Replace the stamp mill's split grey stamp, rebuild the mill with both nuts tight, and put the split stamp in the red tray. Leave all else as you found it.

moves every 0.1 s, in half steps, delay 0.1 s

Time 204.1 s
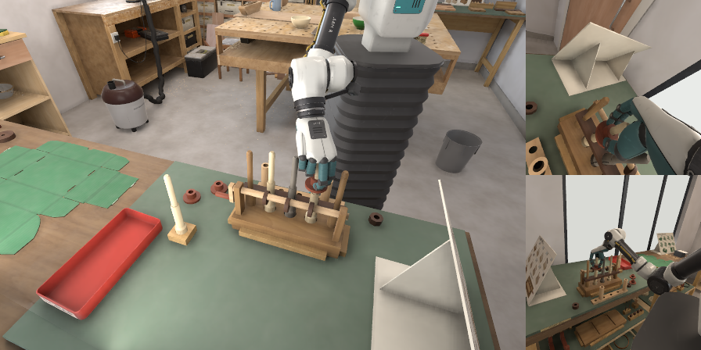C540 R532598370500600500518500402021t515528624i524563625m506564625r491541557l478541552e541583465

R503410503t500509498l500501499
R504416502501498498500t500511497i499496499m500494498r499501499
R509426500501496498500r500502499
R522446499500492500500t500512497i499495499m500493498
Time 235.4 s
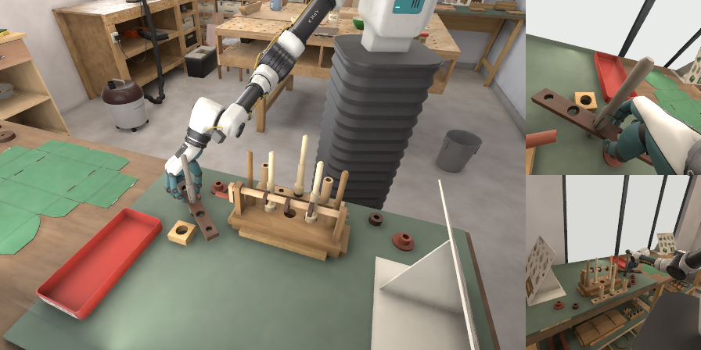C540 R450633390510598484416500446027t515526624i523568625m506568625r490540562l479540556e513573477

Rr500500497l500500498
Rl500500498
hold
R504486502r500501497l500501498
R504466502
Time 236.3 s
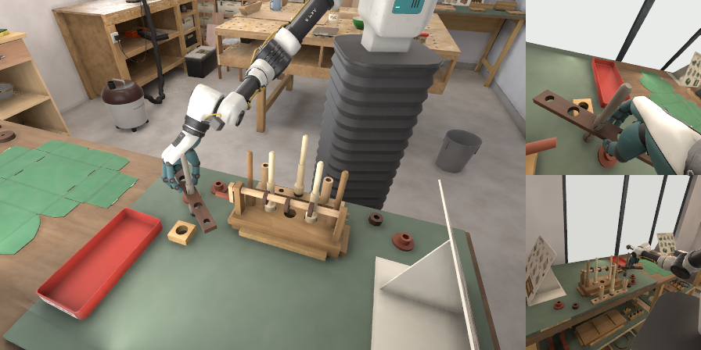C540 R450621391510598484415500447027t515526624i523568626m506567625r490541557l478541551e508571482

R504420502r500501499
R504422502
R502422501
R502422501
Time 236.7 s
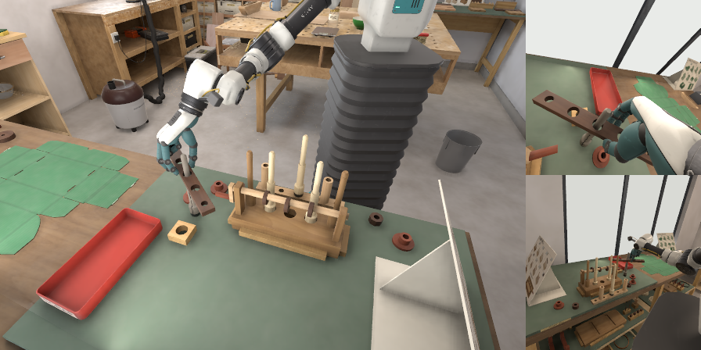C540 R450606391510598484415500447027t515526624i523568626m506567625r490542556l478542551e503566485

R502422501
R504420502
R508426501498498499500
R514432502500496500500
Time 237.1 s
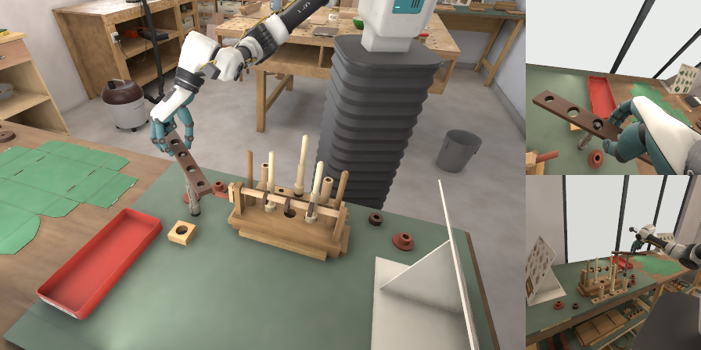C540 R450591390510598483416500446027t515526624i523568626m506567625r490542556l478542551e498560486

R532444501500490500500
R556458501500484500500
R581472500501478498500
R596478500501472498500
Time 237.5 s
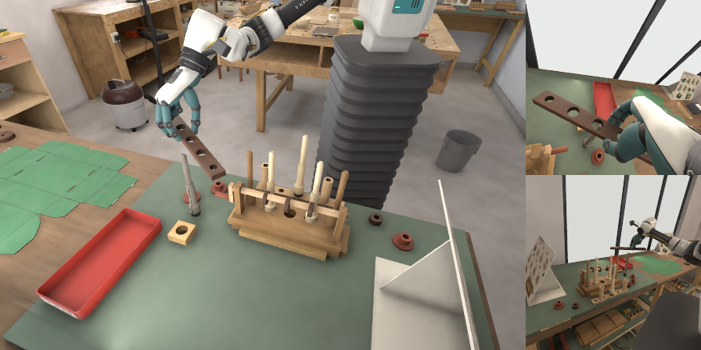C540 R460583390511598485421500438027t515526624i523568626m506567625r490542556l478542551e495556490

R607480501500470500500
R609484504500470500500
R609488510500470500500
R608494517501470498500
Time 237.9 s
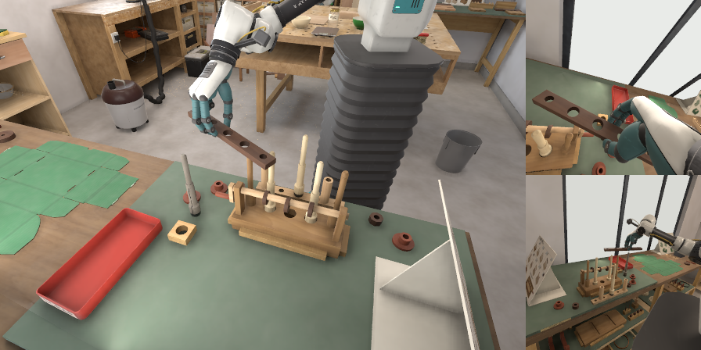C540 R481580391514598487435499424027t515526624i523568626m506567625r490542556l478542551e493555495

R608498523501472498500
R608502527501472498500
R608504532501474498500
R606508533501474498500
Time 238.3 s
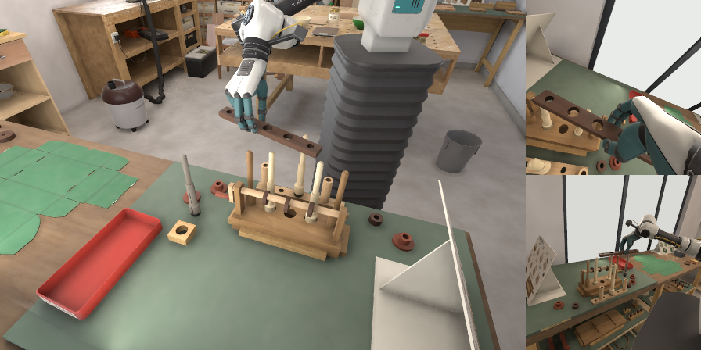C540 R502581397516598491451500413027t515526624i523568626m506567625r490542556l478542551e491553501

R598508530500476500500
R586508527500478500500
R564510519500484500500
R543518512501490498500
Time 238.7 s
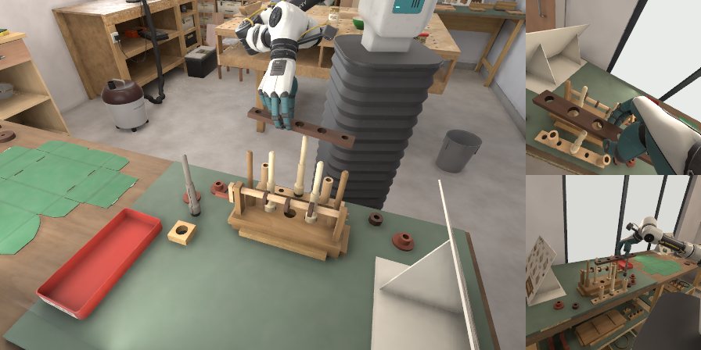C540 R519583403517598493464499407027t515526624i523568626m506567625r490542556l478542551e496561503

R523516503
hold
hold
R503498499
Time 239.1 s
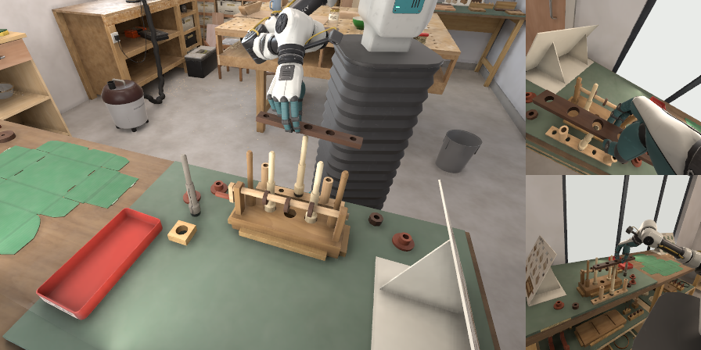C540 R521585403518598494466500406027t515526624i523568626m506567625r490542556l478542551e499566503

hold
hold
Rt500519495i499490497m500491497r500501500
hold
hold
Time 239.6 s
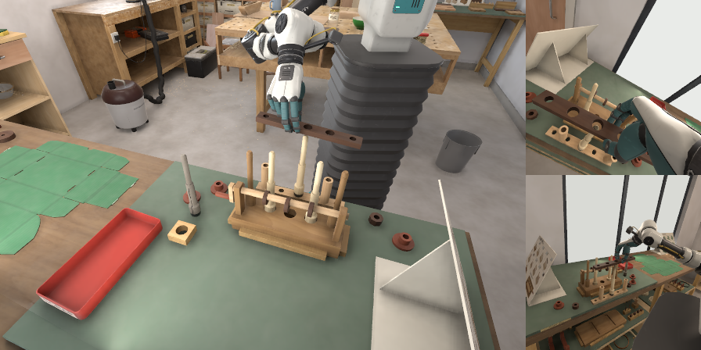C540 R521586403518598494466500406027t513526624i523567625m506568625r490543556l478542551e499566503

hold
hold
R504498495
hold
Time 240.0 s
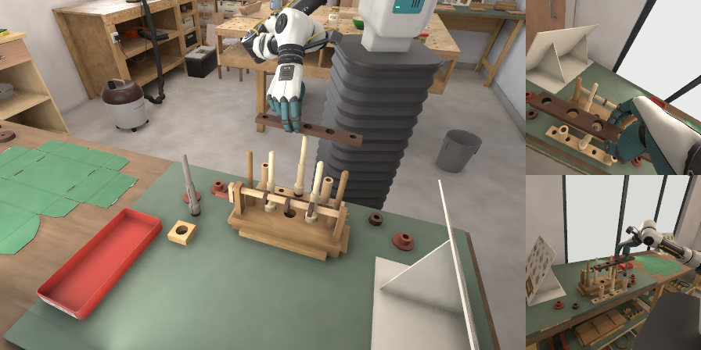C540 R521586403518598494466500406027t513526624i523567625m506568625r490543556l478542551e499566503

hold
Rt503519494
hold
hold
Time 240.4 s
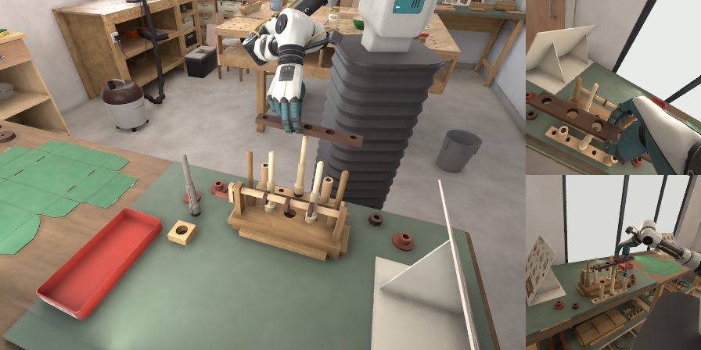C540 R521586403518598494466500406027t514526624i523567625m506567625r490543556l478542551e500567502

R499504497495500496500
R497512497493502491500
R497528497495502491500
R501542498496502494500
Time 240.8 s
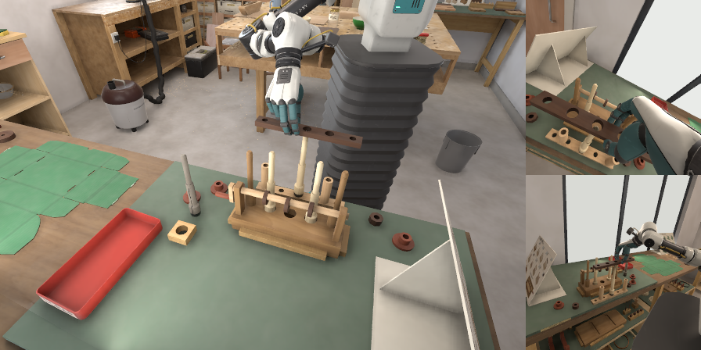C540 R520589403522597490465499406027t514526624i523567625m506567625r490543556l478542551e497563506

R503554497
R503562497
R503566497
R503564499500500500500
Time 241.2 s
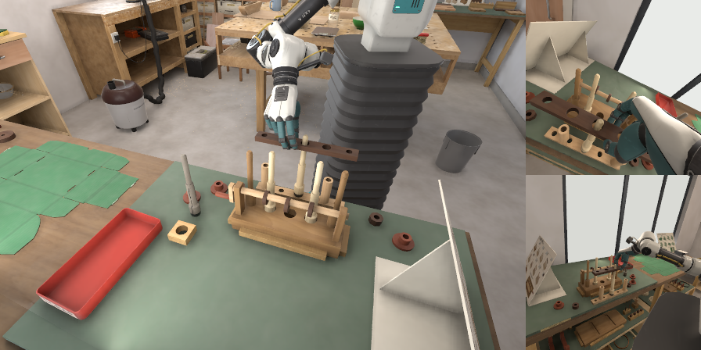C540 R521601402523597490464498407027t514526624i523567625m506567625r490543556l478542551e506574508

R502556501
R502544501
R503536499
R503532499t503519495
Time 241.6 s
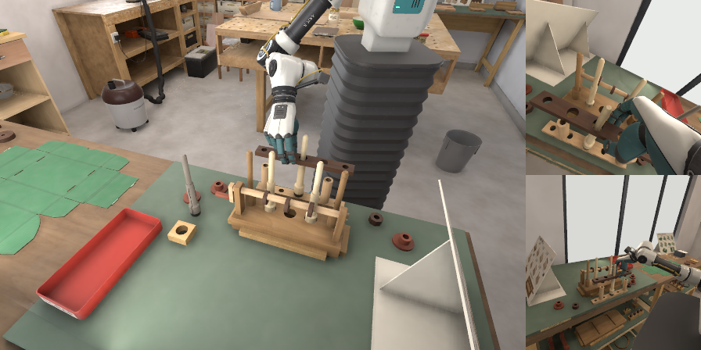C540 R521611402524597490465499406027t514526624i523567625m506567625r490543556l478542551e513580510

R503532499
R503532499
R502532501
R502524501t502515496i500493498m500494498
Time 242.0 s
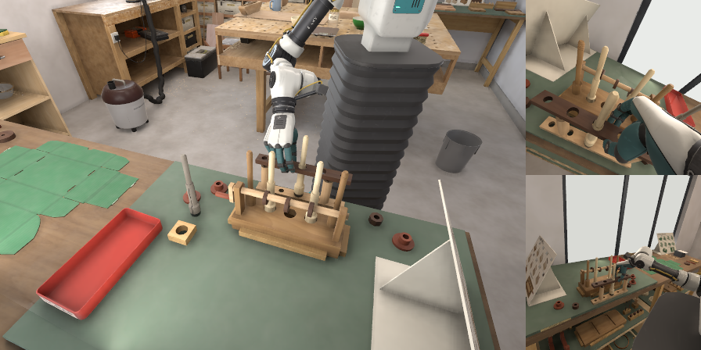C540 R521618402524597490465499406027t514526624i523567625m506567625r490543556l478542551e518584510

R502512501t501505499i500498499m500498499
Rt500499500i500501500m500501500
Rt500497500i499503500m500503500
Rt500495500i500505500m500505500
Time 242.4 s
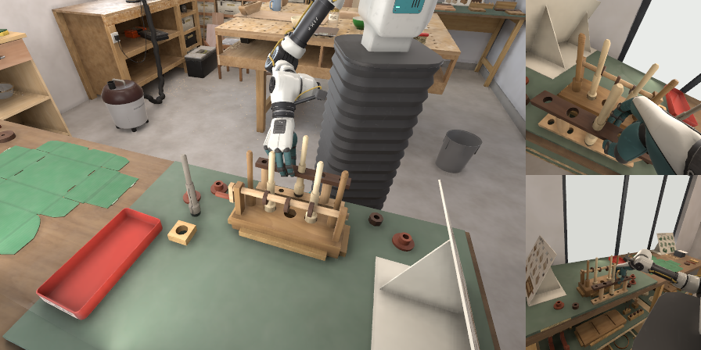C540 R521620402523597489464498407031t514524624i523569625m506569625r490543556l478542551e519584511

Rt500492500i500508500m500508500r500498503l500499504
R503498499t500494500i500506500m500506500r500497504l500499503
Rt501497500i500503500r500499505l501498506
Rr500499503l500500503
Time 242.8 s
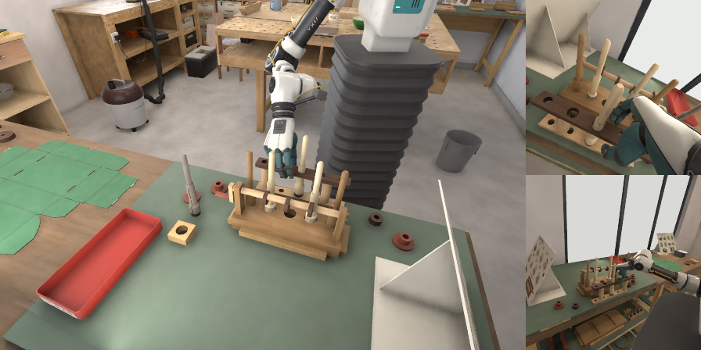C540 R521620402523597489464498407045t514517624i523576625m506576625r490541560l478540554e519585510

Rr500500502l500500503
Rr500500502l500500502
Rr500500502
Rr500500502
Rr500500502l501500501
Rr500500502
Rr500500502
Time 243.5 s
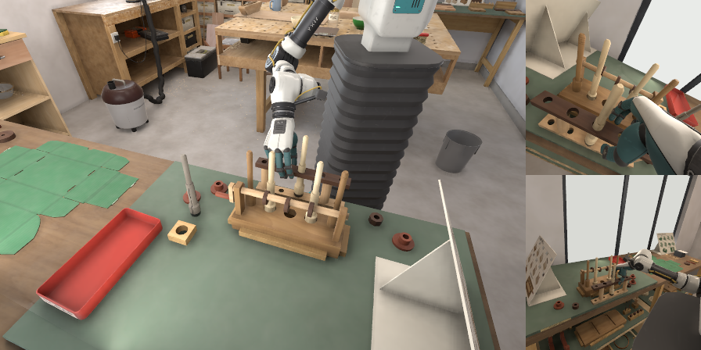C540 R521620402523597489464498407045t515517624i523576625m506576625r490540565l479540559e519585510

Rl500499501
R500496500
hold
R502498501
hold
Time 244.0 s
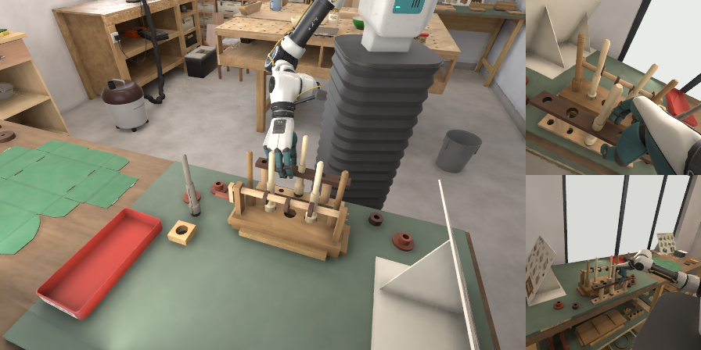C540 R520620402523597489464498407045t515517624i523576625m506576625r490540566l479539560e518584511

hold
R503480499
R503460499
R502438501
R502426501
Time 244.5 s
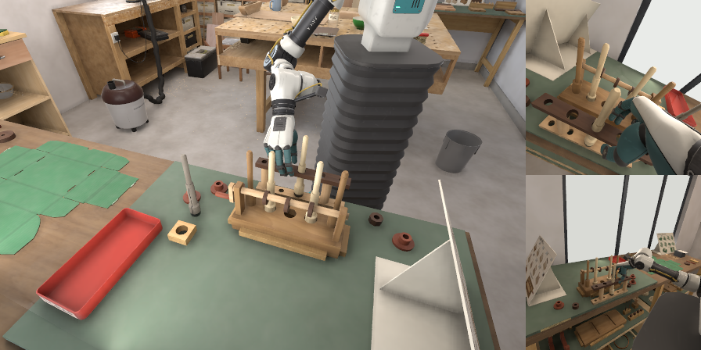C540 R521613402523597489464498407045t515517624i523576625m506576625r490540566l479539560e514581510

R502418501
R503416499
R503416499
R505416498500498500500
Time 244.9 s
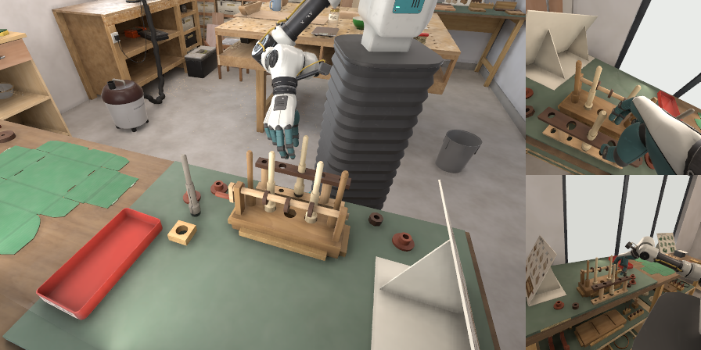C540 R520597403523597489464498407045t515517624i523576625m506577625r490540566l479539560e503570508

R510420498500490504500
R517430496499480513500t500505500i500496500m500495500
R525458493498466521500
R533486490496452529500i500496500m500495500
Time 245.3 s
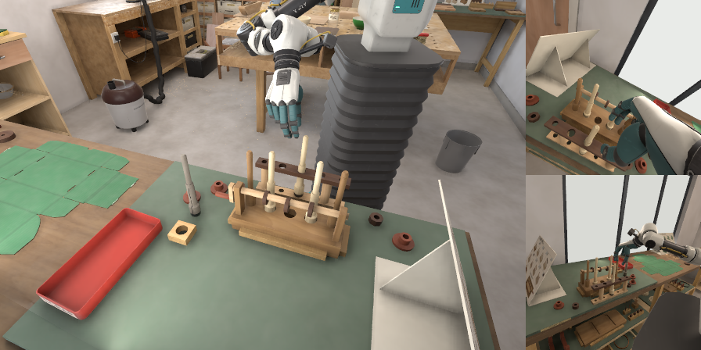C540 R522585402519598491473496404040t515519624i523574625m506574625r490540566l479539560e496561505

R535504489496450529500t500503500i500496500m500496500
R531510489495458526500t500499500i500501500m500499500
R520518494496472518500t500508499i500496500m500496499r500500499l500500499
R512524498500484511500t500502500i500498500m500499500r500500501l501500500
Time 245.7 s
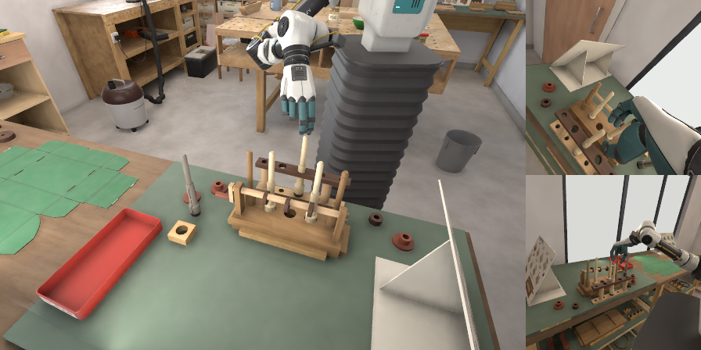C540 R527586401503600491505491401034t515522624i523571625m506570625r490540566l479539560e507574500

R506520501t500509499i500495500m500495499r500500499l500500499
Rt500498501i501500500m500501501r500500501l500500501
Ri500501500
hold
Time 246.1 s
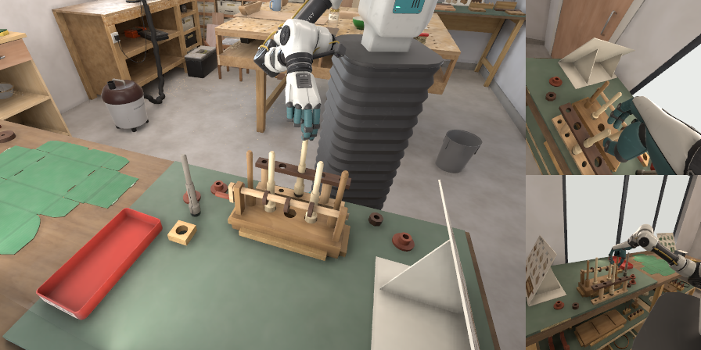C540 R528590401501600492510492401026t515527624i524568625m506567625r490540566l478539559e509577500

Rm500501500
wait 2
R503512499
R504528500
R504536500498500499500
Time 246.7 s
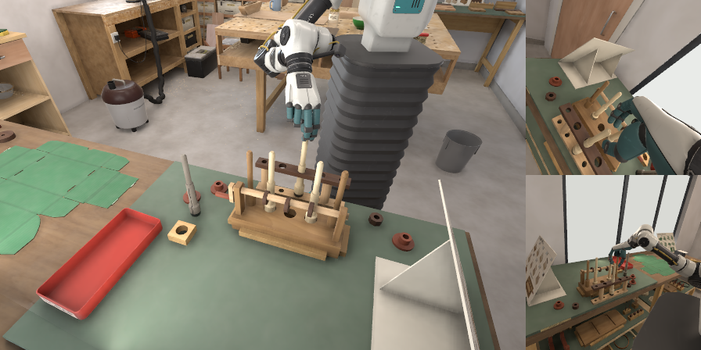C540 R528591401501600492510492401030t515524625i523569625m506569625r490540566l478539560e511578501

R504532500t500507500i500495500m500494500
R502518501t500513500i500489500m500488500
Ri500489500m500488500
Rt500503499i500499500m500498499r500500499l501500499
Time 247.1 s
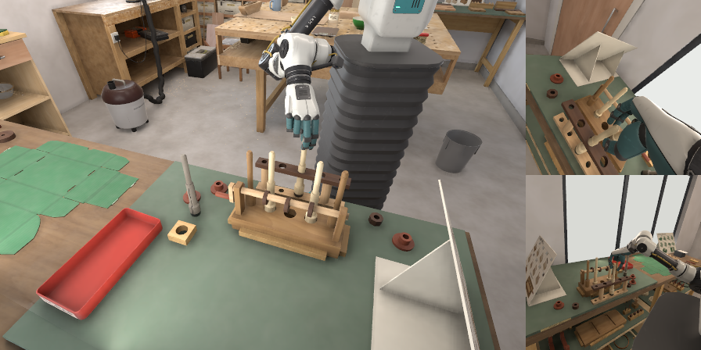C540 R528597401501600491510491401015t515532625i524563625m506561626r490540566l478539560e513580503

R503496499t500508498i500497499m500496498r500500498l501501498
Rt500508497i500497499r500500497l501500497
Rt500505499i500497500m500497500r500500497
Rr500500497l500500497
